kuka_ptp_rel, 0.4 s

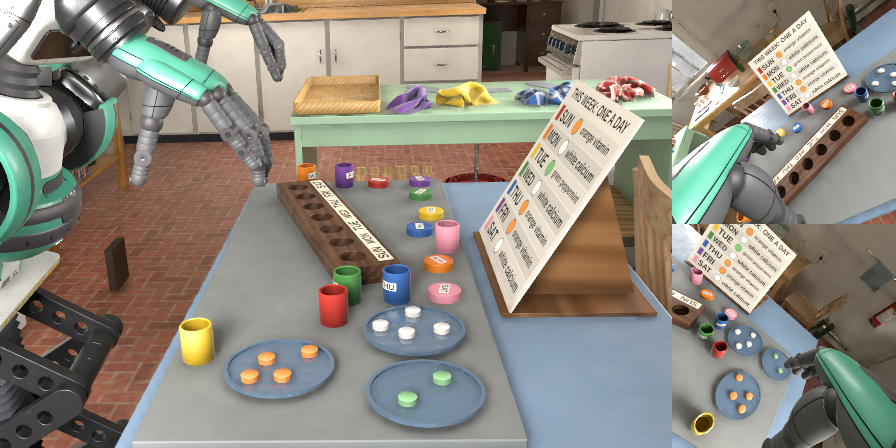R joints 11 89 52 111 93 -100 20, 433 -413 244, 0 0 -100, 100 0 0, 96, tips 15 -12 123, 21 106 124, 4 106 125, -13 107 122, -28 104 102. L joints 152 26 -85 105 100 -96 80, 433 -8 279, 0 0 -100, -100 0 0, 96, tips 15 12 123, 21 -106 124, 4 -106 125, -13 -107 122, -28 -104 102. Torso joints 129. Base. Camera 553 -1121 434, 1 94 -33, 100 -3 -3

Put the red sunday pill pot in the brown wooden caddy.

R: PTP_REL {A1 0.08, A2 -0.03, A3 0.09, A4 0.14, A5 0.02, A6 -0.13, A7 0.10}
L: PTP_REL {A1 0.06, A2 0.14, A3 0.07, A4 0.17, A5 0.06, A6 -0.04, A7 0.07}
SET_base({forward 31.7, left 14.5, turn_left -3.55})
